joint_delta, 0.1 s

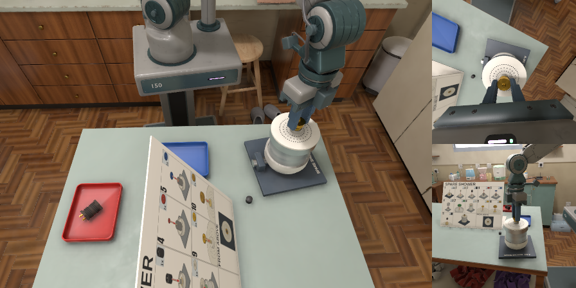R joints -53 31 -35 95 19 60 -9, 524 243 172, 1 0 -100, -36 93 0, 27. Torso joints 527. Base. Camera 892 -24 627, -59 13 -80, 20 98 1

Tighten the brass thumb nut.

R444520417503555513772473 B500500500
